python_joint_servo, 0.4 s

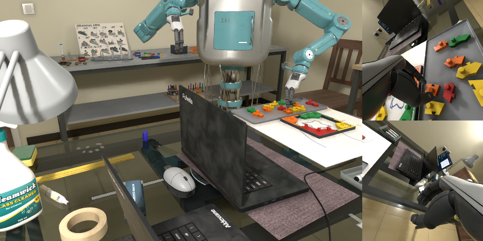R joints 36 46 -24 131 46 -94 33, 439 -230 290, 0 0 -100, 97 26 0, 31, tips 15 24 124, 24 70 125, 6 70 125. L joints 22 61 -57 112 23 -38 41, 391 265 48, 0 0 -100, -92 38 0, 12, tips 15 -27 124, 15 -66 126, 6 -43 74. Torso joints 363. Base. Camera 1711 6 469, -91 -16 -37, -17 99 -1
right.servo_j([0.626, 0.807, -0.411, 2.286, 0.798, -1.638, 0.570])
right.gripper.move(0.031)
right.move_thumb(0.015, 0.024, 0.124)
right.move_index(0.024, 0.070, 0.125)
right.move_middle(0.006, 0.070, 0.125)
left.servo_j([0.379, 1.070, -1.002, 1.949, 0.398, -0.671, 0.711])
left.gripper.move(0.012)
left.move_thumb(0.015, -0.027, 0.124)
left.move_index(0.015, -0.066, 0.126)
left.move_middle(0.006, -0.043, 0.074)
torso.move(0.363)
base.move(0.000, 0.000, 0.000)

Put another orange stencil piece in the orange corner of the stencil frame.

right.gripper.move(0.032)
left.servo_j([0.374, 1.059, -1.006, 1.930, 0.394, -0.660, 0.707])
left.gripper.move(0.009)
left.move_thumb(0.015, -0.029, 0.124)
left.move_index(0.016, -0.061, 0.125)
